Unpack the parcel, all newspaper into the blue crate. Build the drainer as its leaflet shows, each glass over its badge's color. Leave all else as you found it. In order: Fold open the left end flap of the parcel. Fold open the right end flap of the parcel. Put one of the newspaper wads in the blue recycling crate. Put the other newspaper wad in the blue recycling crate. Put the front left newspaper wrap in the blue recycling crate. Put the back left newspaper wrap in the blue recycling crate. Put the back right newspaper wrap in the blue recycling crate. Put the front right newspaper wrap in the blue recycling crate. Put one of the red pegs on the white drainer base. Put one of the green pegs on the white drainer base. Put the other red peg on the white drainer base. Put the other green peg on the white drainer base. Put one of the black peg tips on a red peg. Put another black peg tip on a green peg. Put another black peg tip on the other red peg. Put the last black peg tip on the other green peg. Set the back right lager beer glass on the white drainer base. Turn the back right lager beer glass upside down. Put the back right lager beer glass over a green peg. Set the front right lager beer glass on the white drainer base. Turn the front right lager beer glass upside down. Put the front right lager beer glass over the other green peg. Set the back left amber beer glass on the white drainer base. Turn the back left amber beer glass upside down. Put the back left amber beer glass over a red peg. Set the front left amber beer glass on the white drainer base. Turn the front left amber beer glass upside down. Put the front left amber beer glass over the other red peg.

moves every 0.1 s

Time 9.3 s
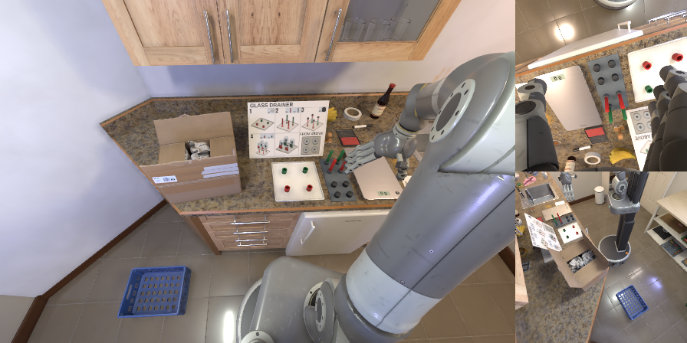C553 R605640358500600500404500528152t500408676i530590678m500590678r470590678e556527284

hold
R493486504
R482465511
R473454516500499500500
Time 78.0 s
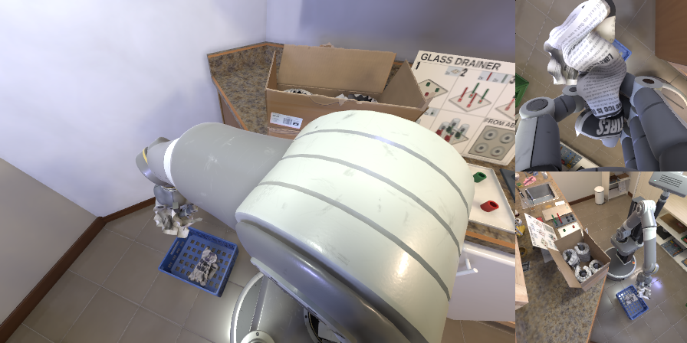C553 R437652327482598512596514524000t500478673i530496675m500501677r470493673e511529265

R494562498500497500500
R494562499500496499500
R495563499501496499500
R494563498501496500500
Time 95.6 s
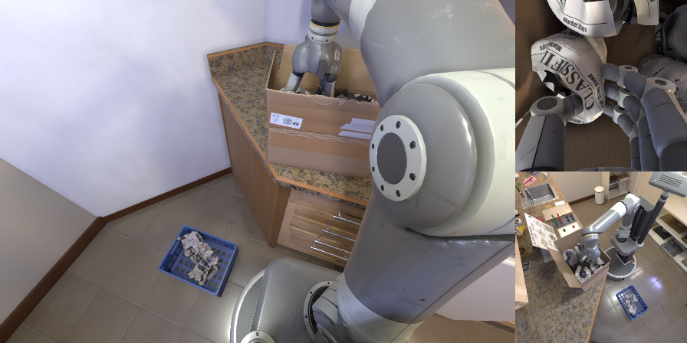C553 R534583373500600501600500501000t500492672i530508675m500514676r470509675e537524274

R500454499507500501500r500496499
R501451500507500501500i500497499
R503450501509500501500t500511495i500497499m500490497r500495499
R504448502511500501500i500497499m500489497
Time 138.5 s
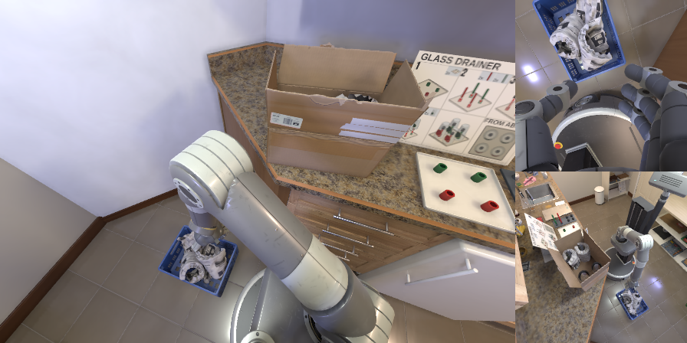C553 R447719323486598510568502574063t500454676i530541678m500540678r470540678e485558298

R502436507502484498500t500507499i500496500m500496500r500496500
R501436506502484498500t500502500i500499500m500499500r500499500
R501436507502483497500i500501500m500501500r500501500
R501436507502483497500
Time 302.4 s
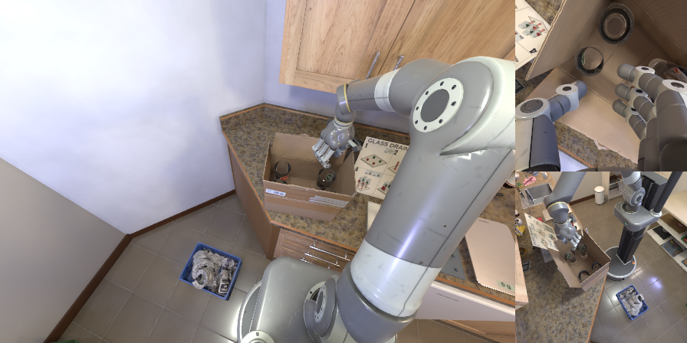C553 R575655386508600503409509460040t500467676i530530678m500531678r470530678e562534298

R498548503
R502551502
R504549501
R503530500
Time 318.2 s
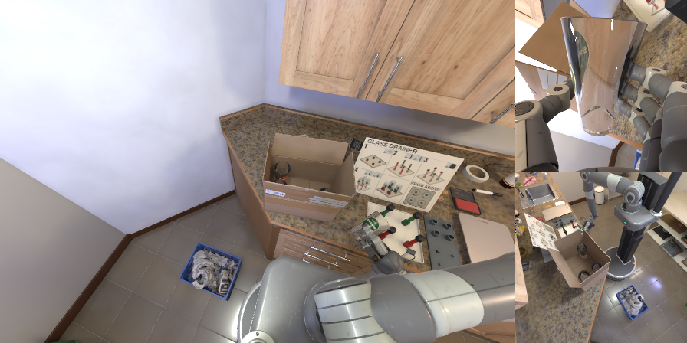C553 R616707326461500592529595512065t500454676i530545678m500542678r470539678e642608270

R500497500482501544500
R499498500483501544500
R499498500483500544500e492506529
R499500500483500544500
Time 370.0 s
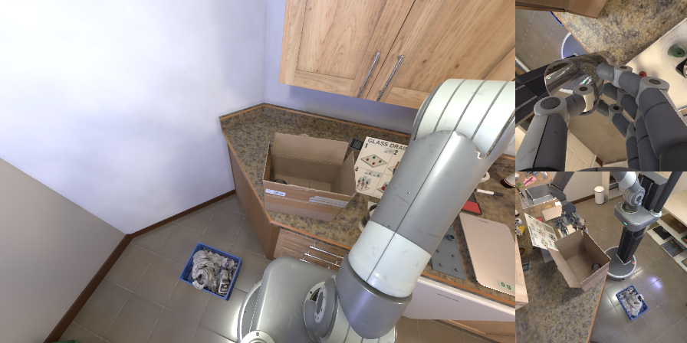C553 R625676332472595488588531537000t500490676i530502675m500512678r470501675e575545309

R500551500
R500547500
R499541500e510523518
R500530500e507518513
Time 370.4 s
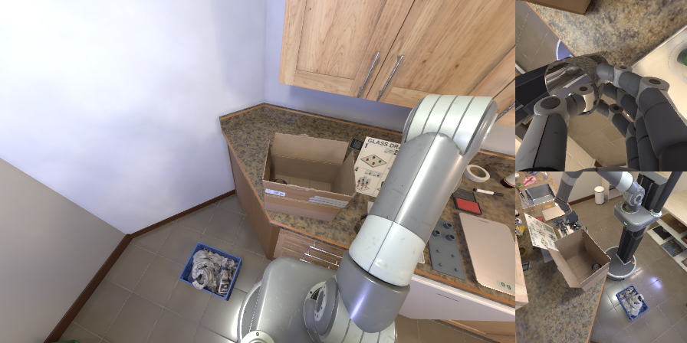C553 R625696332472595488588531537000t500490676i530502675m500512678r470501675e581556318

R499519501
R499508500
hold
hold
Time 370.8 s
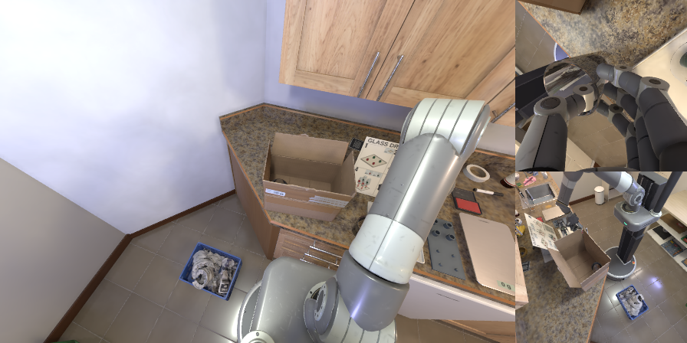C553 R625700332472595489588530537000t500490676i530502675m500512678r470501675e582559320

R500500500
Rt500511495i500498500m500487495r500498499
R500500500t500504499i500499500m500495499r500499500
Rt500499500i500501500m500501500r500501500
Rt500498500i500502500m500502500r500503500
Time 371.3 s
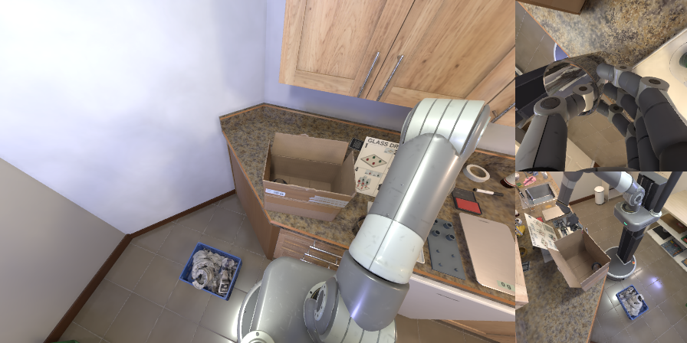C553 R625700332472595489588530537001t500488676i530503676m500513679r470502675e583559320

Rt500497500i500504500m500503500r500504500
Rt500496499i500505500m500504500r500505500
Rt500488500i500515501m500510499r500516502
Rt500483500i500521502m500516499r500516502
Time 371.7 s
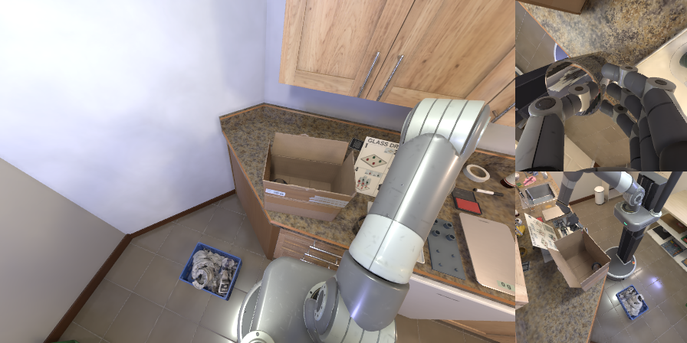C553 R625700332472595489588530537015t500482676i530512676m500520678r470512676e583559320

Rr500518502
Rm500506500r500513502
Ri500505501r500508501
hold
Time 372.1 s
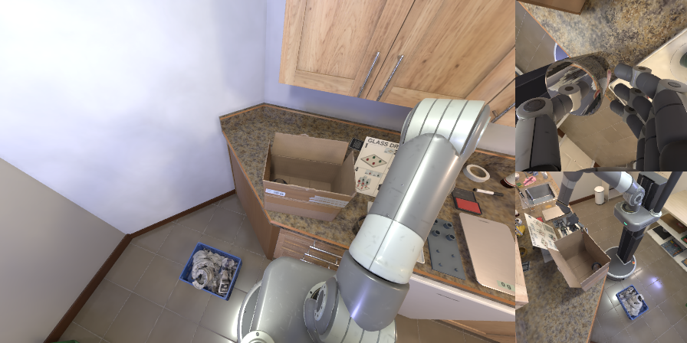C553 R625700332472595489588530537036t500470676i530527678m500529678r470527678e583559320

R499498500501500498500m500499500r500502500
R496485498504500490500
R492471497507500481500
R488469495511500482500t500492500i500508500m500507500r500508500
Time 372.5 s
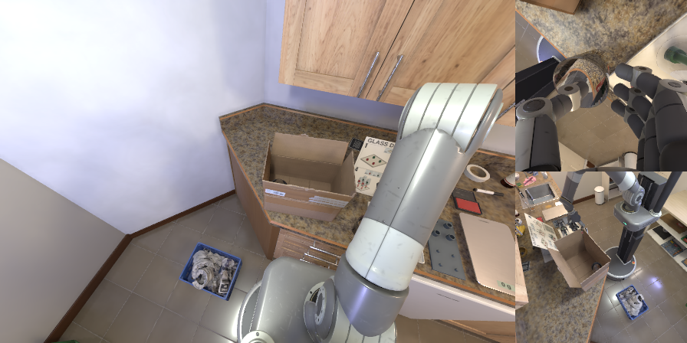C553 R623692332490599497591510539036t500470676i530528678m500528678r470528678e573549315

R486478493513501490500t500484500i500517500m500516500r500516500
R488489492514501498500t500477500i500521500m500522500r500521500
R488497492515500504500t500473499i500525500m500525500r500525500
R489504492516500507500t500475500i500524500m500524500r500525500e526494475
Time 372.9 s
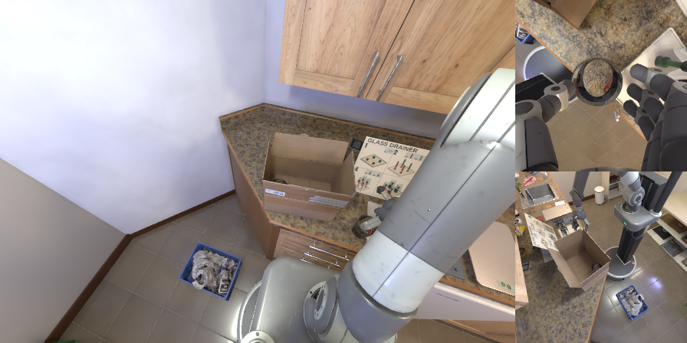C553 R617688329492598519592500539084t500446676i530552679m500553679r470552679e573537298

R494511494517500507500e531505488
R498516497517499507500e539512493
R500519497517500508500e546518491
R501520496519500509500e552525490
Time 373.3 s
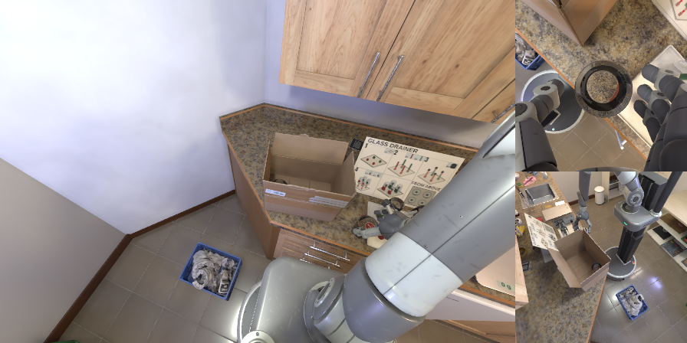C553 R616695327481589542592501540108t500433676i530565679m500565678r470566678e588541293

R501522496521500509500e557534492
R503523497522501509500e561541488
R503522498523501509500
R502520497525500510500
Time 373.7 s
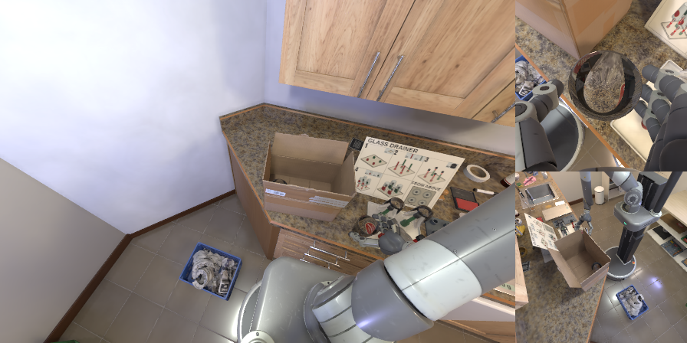C553 R616704326471568568592500540109t500433676i530565679m500565678r470566678e614558287

R502519497526500511500t500507500i500496500m500496500r500496500
R501518498526501511500i500490500m500489500r500489500
R501518498526501511500m500490500
R501518498525501510500t500502500i500496500m500496500r500496500
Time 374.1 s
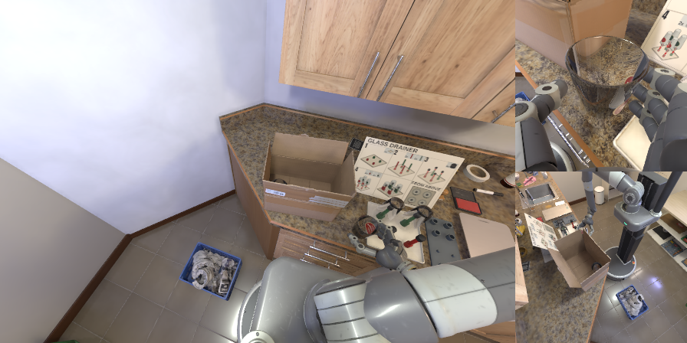C553 R616711326463533587592499540094t500439676i530557678m500556678r470556678e636586270

R500518498524501510500i500497500m500498500r500497500
R500519499523501510500
R500517500519501508500t500503500i500496500m500495500r500496500e507564478
Rt500505500i500496500r500495500
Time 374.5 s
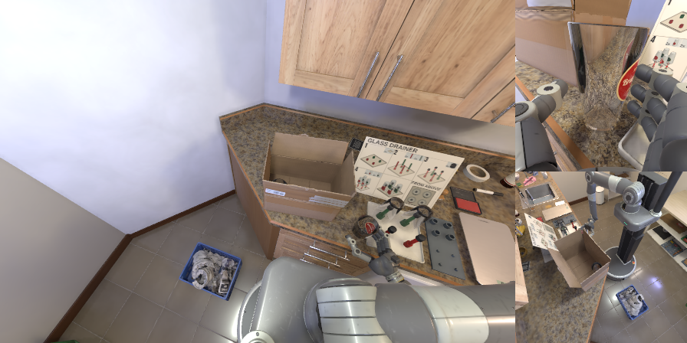C553 R616718326461501592592499539091t500440676i530554678m500554678r470554678e643617255

R499502501502500501500i500496500m500495500
Rt500504500i500495500m500495500r500495500
Rt500504500i500495500m500495500r500495500
Ri500500499m500495500r500495500
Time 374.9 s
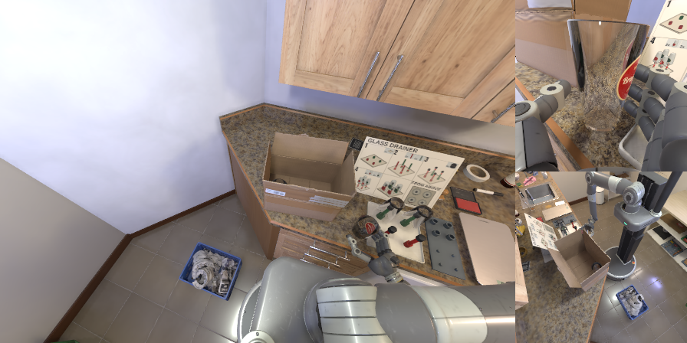C553 R616718326461500592592499539081t500444676i530550679m500548678r470548678e643619255

Rt500504500m500495500r500495500
Rt500504500i500502500m500495500r500495500
Rt500504500m500500499r500495500
Rt500504500m500501500r500495500
Rt500504500r500495500
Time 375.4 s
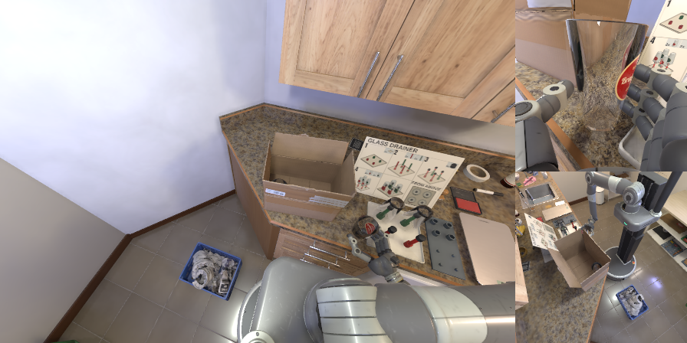C553 R616718326461500592592499539075t500448676i530552678m500547678r470543678e644619255

Rt500505500r500500499
Rt500505500r500501500
Rt500505500
Rt500505500
Rt500505500
Rt500502499i500499500m500499500r500499500
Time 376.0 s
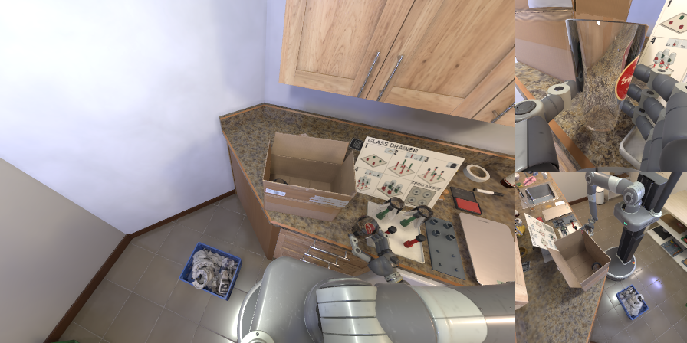C553 R616718326461500592592499539069t500455677i530552678m500548678r470543678e644619255

Rt500506498i500496499m500496499r500496499
Rt500512497i500493499m500493499r500493499
Rt500515497i500493499m500492499r500491498
Rr500492499
Rt500515497i500493500m500491499r500490499
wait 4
R500501500
hold
hold
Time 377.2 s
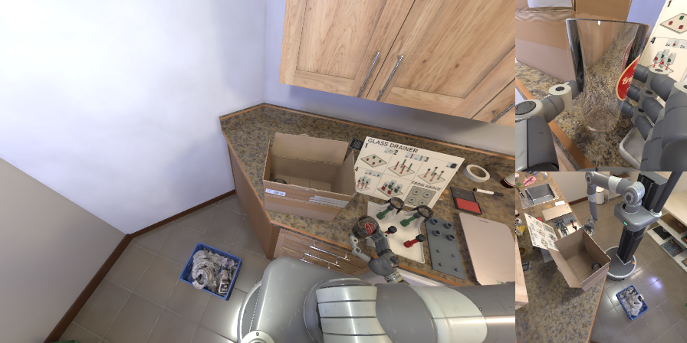C553 R616718326461500592592499539064t500457675i530548678m500545678r470542678e644619255

R499487500495500513500
R499474500489500527500
R499475500485500537500
R499482500483500542500
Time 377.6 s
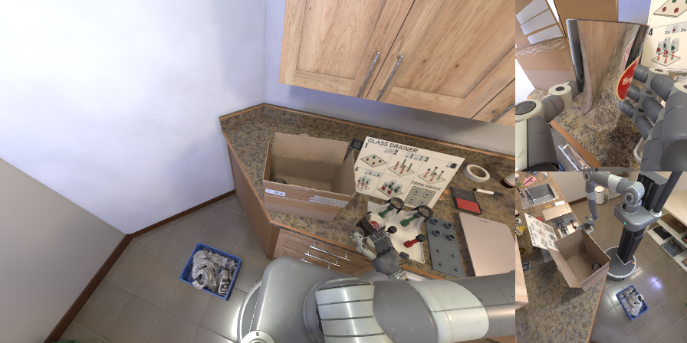C553 R616710326461500592586537536064t500457675i530548678m500545678r470542678e643611261

R500488501483500544500e495492532
R500491501483500544500
R500494501483500544500
R500495500482500544500
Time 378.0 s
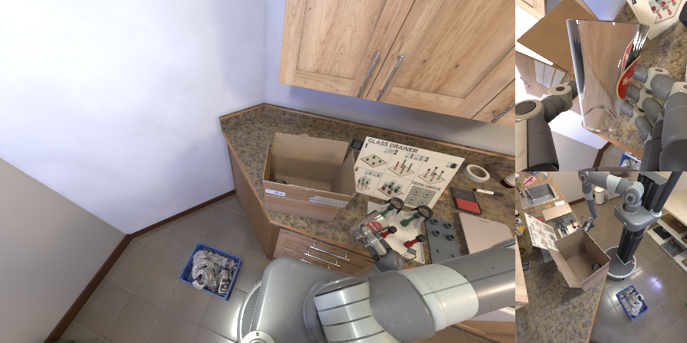C553 R616706326461500592541590517064t500457675i530549678m500545678r470542678e640608275

R500496500482500544500
R500497501483500544500
R499499501483500544500
R500500500482501544500e490509528
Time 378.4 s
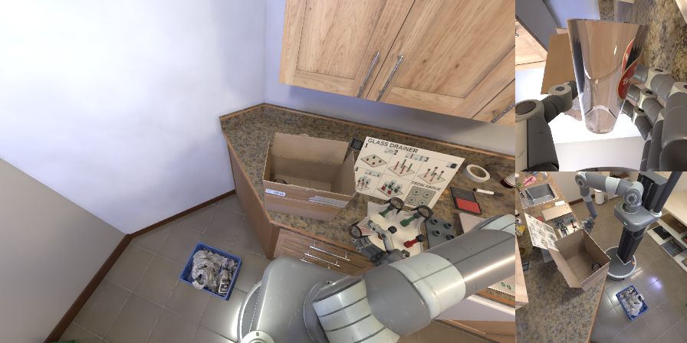C553 R616705326461500592474596489064t500457675i530549678m500545678r470542678e637609286

R500500500482501544500
R500501501482500544500
R500503500483500544500
R500504500483500543500
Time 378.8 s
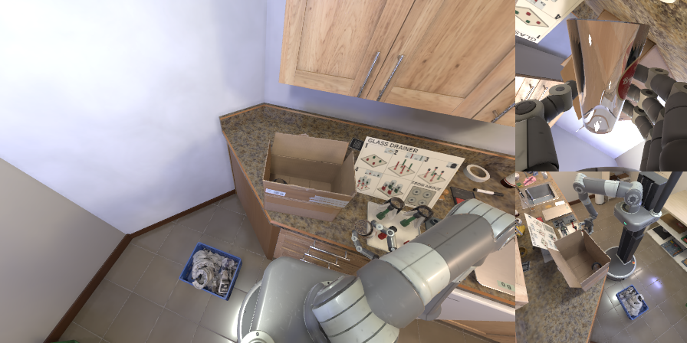C553 R617705326462500592421551467064t500457675i530549678m500545678r470542678e632614297

R500506500485500537500e495512510
R500508501488501530500e500509501
R500510500492501519500e503509495
R500512499496500509500
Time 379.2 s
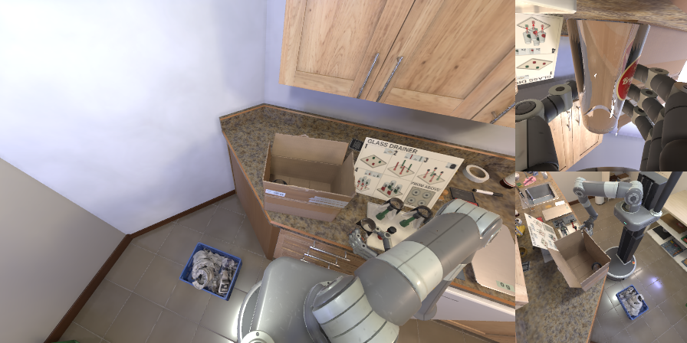C553 R617710326462500593407503462064t500457675i530549678m500545678r470542678e631619299

R499507500
hold
hold
hold
